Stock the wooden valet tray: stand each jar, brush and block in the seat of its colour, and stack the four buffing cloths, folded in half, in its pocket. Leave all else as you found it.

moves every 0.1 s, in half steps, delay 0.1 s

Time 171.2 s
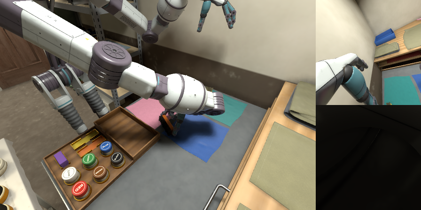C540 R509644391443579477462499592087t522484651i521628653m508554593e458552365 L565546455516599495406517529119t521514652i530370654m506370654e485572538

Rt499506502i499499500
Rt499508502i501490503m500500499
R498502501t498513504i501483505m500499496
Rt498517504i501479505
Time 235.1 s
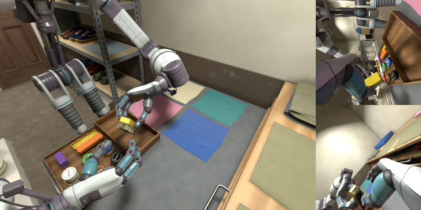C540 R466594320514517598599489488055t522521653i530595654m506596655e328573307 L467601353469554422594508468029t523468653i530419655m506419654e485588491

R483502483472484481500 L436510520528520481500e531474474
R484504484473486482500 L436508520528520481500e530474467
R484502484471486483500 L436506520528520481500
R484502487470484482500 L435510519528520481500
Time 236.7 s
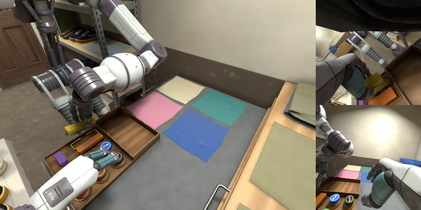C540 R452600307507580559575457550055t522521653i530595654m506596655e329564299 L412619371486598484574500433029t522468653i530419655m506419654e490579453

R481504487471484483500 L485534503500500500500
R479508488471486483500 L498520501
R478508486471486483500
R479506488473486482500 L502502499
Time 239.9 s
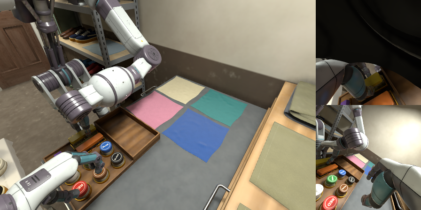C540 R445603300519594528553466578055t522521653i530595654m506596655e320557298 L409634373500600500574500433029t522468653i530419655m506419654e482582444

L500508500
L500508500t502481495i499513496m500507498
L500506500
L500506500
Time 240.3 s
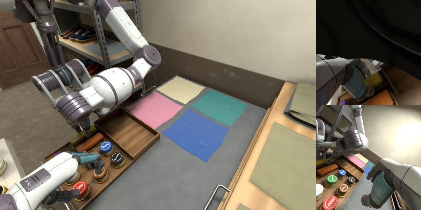C540 R445603300519594528553466578055t522521653i530595654m506596655e320557298 L409636372500600500574500433029t522468653i530419654m506419654e482582444

L500508500
L500508500
L500508500
L500506500
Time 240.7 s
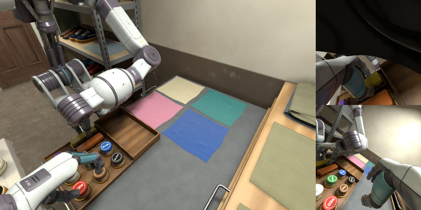C540 R445603300519594528553466578055t522521653i530595654m506596655e320557298 L409638372500600500574500433029t522468653i530419654m506419655e482582445

L500506500
L500506500
L500508500
L500500500
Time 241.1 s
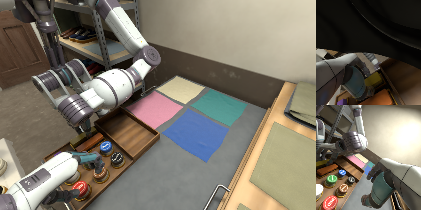C540 R445603300519594528553466578055t522521653i530595654m506596655e320557298 L409638372500600500574500433029t522468653i530419654m506419655e482582445

hold
hold
hold
hold
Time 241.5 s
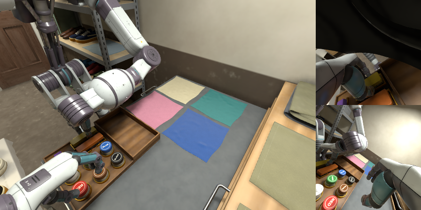C540 R445603300519594528553466578055t522521653i530595654m506596655e320557298 L409638372500600500574500433029t522468653i530419654m506419655e482583445

hold
Lt501486497i500509497m500505498
Lt500495499i500503499m500502499
Lt500501500i500499500m500499500
hold
Lt500501500i500499500m500499500
Lm500499500
Lt500503500i500497500m500497500
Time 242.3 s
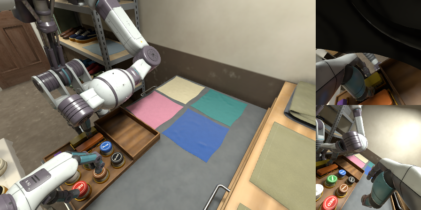C540 R445603300519594528553466578055t522521653i530595654m506596655e320557298 L409638372500600500574500433033t522470653i530417655m506417655e482583445

Lt500504500i500496500m500497500
Lt500503500m500497500
Lt500501500m500498500
hold
Lm500499500
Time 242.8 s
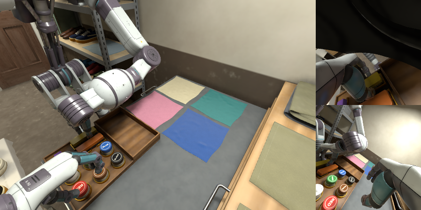C540 R445603300519594528553466578055t522521653i530595654m506596655e320557298 L409638372500600500574500433040t522473653i530413655m506413655e482583445

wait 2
R502490499e504510509 L503492498
R505468497499500498500e511520526 L508476494499500498500e492476503
R505448497498500497500e519518538 L510458493498500497500t500499500e484456509
R504448499e521510541 L506454498e476446512
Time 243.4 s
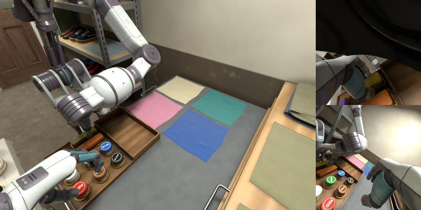C540 R446599299521594528552465578055t522521653i530595654m506596655e320559300 L410635371501600500574499433040t522473653i530413655m506413655e481581445

R498468504e520510540 L496466505e473456514
R493498505501500504500e517518535 L487488509502500503500t499499500e473484514
R493516505502500506500e510520522 L486502508e480506509
hold
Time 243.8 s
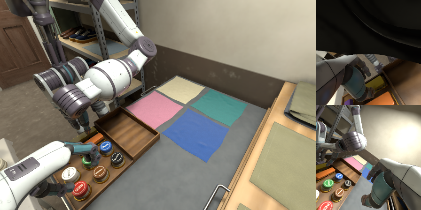C540 R445594300520594528553466578055t522521653i530595654m506596655e324561307 L409629372500600500574500433039t522472653i530413655m506413655e477572447

hold
hold
R498498501
Rt500502500i500498500m500497499 L501500502t500502500i500498500m500498500
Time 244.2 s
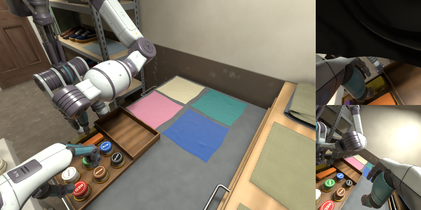C540 R445595300519594528553466578055t522521653i530595654m506596655e325563308 L409630372500600500574500433039t521472653i530413655m506413655e476574448

Rt500505500i500495500m500495499 L508492501500496500500t500503500i500497500m500497500
Rt500504500i500498500m500498500 L519482503500492500500i500497500
Rt499500500m500499500 L537468508500484500500
Rt500499500i501500500 L554460514500476500500e554470538
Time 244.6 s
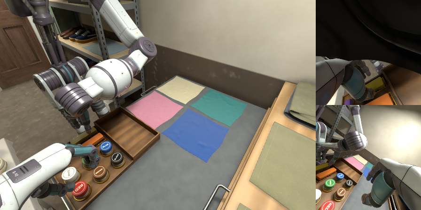C540 R445595300519594528553466578048t522524653i530592654m506592654e325563308 L411627373500600500576500436044t521474653i530410655m505410655e477573449

Rt500505500i500495500m500498500 L574466522500468500500e568458555
Rt500501500i500499500m500499500 L584478526501464502500e563464573
Rt500502500i500499500 L589494530501462502500
R500502503t500499500 L588502531498462501500
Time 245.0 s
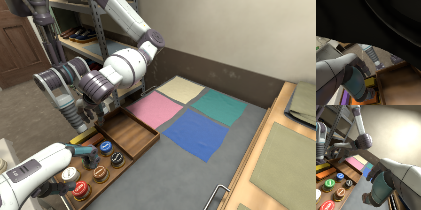C540 R445595300519594528553466578044t522526653i530590654m506591654e325563308 L425621377500600501589500454045t521475653i530410655m505410655e488567460

R501502512m500499500 L588504531498462501500
R502504523498500501500 L588504531500462500500
R503512547497502502500 L587504530500462500500e506502586
R504516565495502503500 L585506531500462500500e501504585
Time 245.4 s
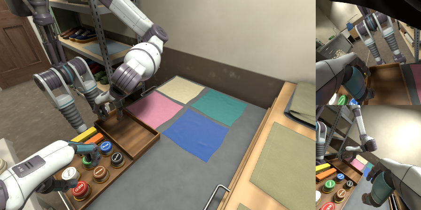C540 R445595303519594528553467578045t522525653i530590655m506590654e324563309 L443622383500600500598500479045t521475653i530410655m505410655e493565478

R504522585493504505500 L583506532500462500500
R506522596492504506500 L585504531499462498500
R506526603492504506500 L582504530499462498500
R506526603492504506500 L582506530500462500500
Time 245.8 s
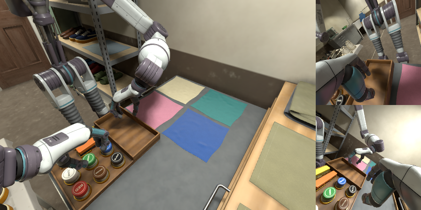C540 R446600320515596522557473578045t522525653i530590655m506590654e320566313 L459623390500600500600500506045t521475653i530410655m505410655e494565494

R505526601492504506500 L584504529500462500500
R505526601492504506500 L585506531500462500500
R504526604492504506500 L586504533499462498500
R504526604492504506500 L586506533499462498500
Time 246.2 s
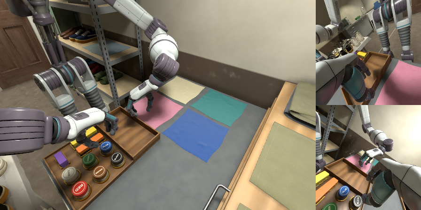C540 R447605341512598516560481578045t521525653i530590655m506590654e318570317 L476624395499600501595500532045t521475653i530410655m505410655e495562507

R506526603492504506500e510534535 L586506533499462498500
R508526602493504505500e513538540 L587514534500462500500
R508526602493504505500e517540542 L586530540500464500500
R509524601493504505500e523540543 L579546543499468498500
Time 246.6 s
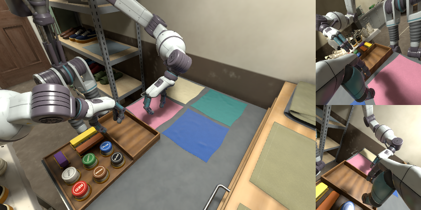C540 R448611361508599510563487577045t522525653i530590655m506590654e320576324 L493626402499600501583500556045t521475653i530410655m505410655e494559519

R515524602493504505500e530544547 L565558540499474498500
R521520600495504503500e537544552 L550554533499482498500
R525520599497504502500e540546557 L532542524499488498500
R527520598497504502500e542544561 L519526513
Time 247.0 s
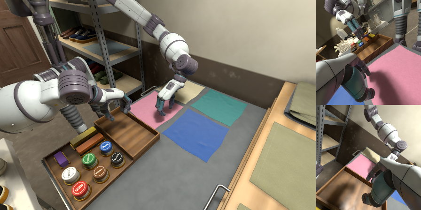C540 R451615381505600506565493575045t522525653i530590655m506590654e326584333 L505637409499600500572501569045t521475653i530410655m505410655e491559525

R527522598e542544563
R528520600498502501500 L501502502500498500500
R528522600498504501500 L498500501500498500500
R528520600497504502500
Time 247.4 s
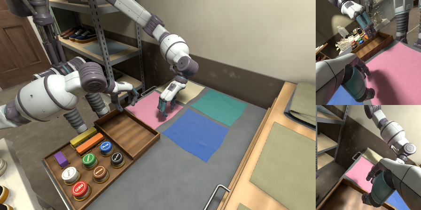C540 R457620401503600504567495574045t522525653i530590655m506590654e335593345 L507639411499600500571500571045t521475653i530410655m505410655e490560527

R528520600497504502500
R528520600e539530577
R530522599498504501500
R529526597497504502500
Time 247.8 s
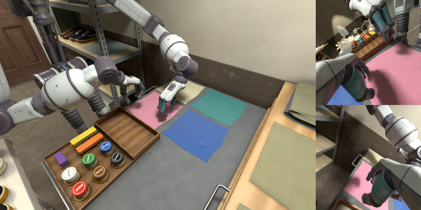C540 R463624421501600502569498572045t521525653i530590655m506590654e344600360 L507639411500600500571500571045t521475653i530410655m505410655e490560527

R530536591
R533544582e537508540
R531552566499502498500e538502512
R529550545e531500505
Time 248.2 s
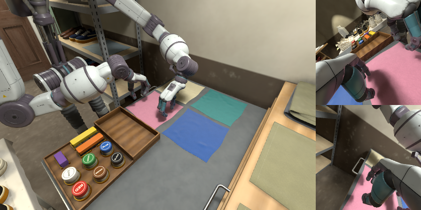C540 R469632439500600500570500571045t521525653i530590655m506590654e352603373 L507639411500600500571500571045t521475653i530410655m505410655e490560527

R519540528
R513524515
R505512507
hold
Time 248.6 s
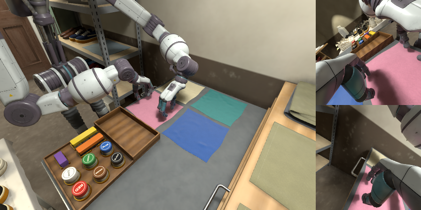C540 R473639444500600499571500571045t521525653i530590655m506590654e357604375 L507639411500600500571500571045t521475653i530410655m505410655e490560527

R500500500
hold
hold
R500504500 L498506501
R501512502 L497512502
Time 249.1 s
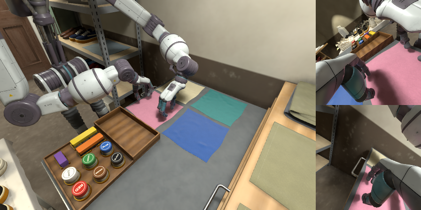C540 R473639445500600500571500571045t521525653i530590655m506590654e356604375 L507639411500600500571500571045t521475653i530410655m505410655e490560527

R502518503 L495518503
R502518503 L496518505
R502514503 L498516504
R501510502 L498512501
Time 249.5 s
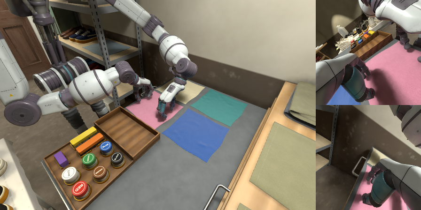C540 R473642445500600500571500571045t522525653i530590655m506590654e356604375 L506642411499600500571500571045t521475653i530410655m505410655e489561527

R500506500 L499508498
R499506498 L500506500
R500506500 L500506500
R500506500 L498508501
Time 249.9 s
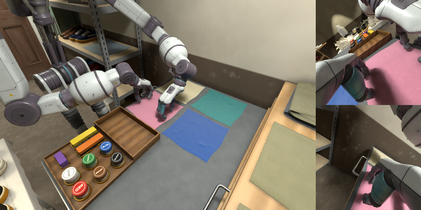C540 R473643445500600500571500571045t522525653i530590655m506590654e356604375 L506644411499600500571500571045t521475653i530410655m505410655e489562527

R500506500 L500508500
R500506500 L500506500
R500506500 L500506500
R500506500 L500506500
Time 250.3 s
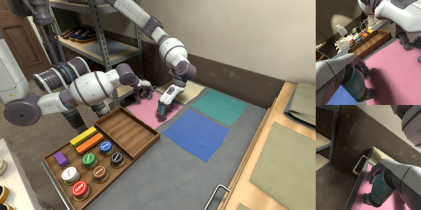C540 R473645445500600500571500571045t522525653i530590655m506590654e356604375 L506645411499600500571500571045t521475653i530410655m505410655e488562526

R498508501 L500508500
R500508500
Lm500499499
Rm500501500
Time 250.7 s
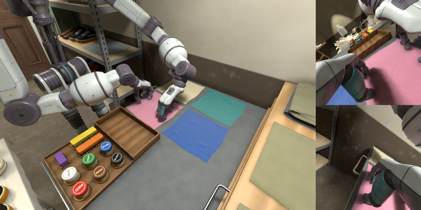C540 R473645445501600500571499571045t521525653i530590654m506590654e356604375 L506646411500600500571500571045t521475653i530410654m506410655e488562526

L501508502
Li499499500
Lt500499500
Rt500501500i500499500m500499500 Lt500498500i500501500m500501500
Rt500504500i500496500m500496500 L501506502t500495500i500504500m500504500
R500506500
Rm500496500 Lm500504501
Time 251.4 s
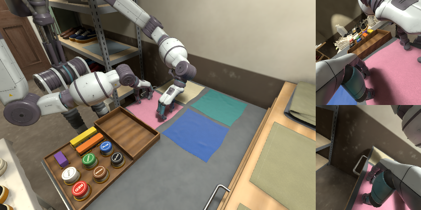C540 R473645445501600500571499571043t521526653i530590654m506588654e356604375 L506645411500600500571500571044t521475653i530410655m506412654e488562526

R499504498t500504500i500495500m500496500 L500504500t500494500i500505500m500504501
Rt500504500m500496500 Li500505500m500504500
R499506498t500504500i500498500m500496500 L500506500i500505500m500505500
Rt500504500i500500499m500496500 Lt501493500i500505500m500505500
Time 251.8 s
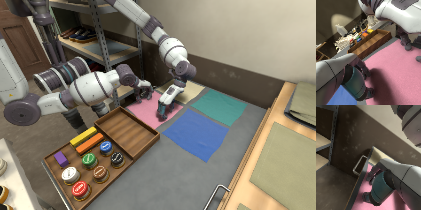C540 R473645446501600500571499571036t521530653i530588655m506583654e356604375 L506645411500600500571500571037t521473654i530415655m506416654e488562526

Rt500504500m500496500 Li500506500m500505500
Rt500504500m500496500 L500506500500500500500t500492500i500506500m500505500
Rt500504500i500501500m500496500 Lt500491499i500506500m500505500
Rt500504500m500496500 Lt500491499i500507500m500505500
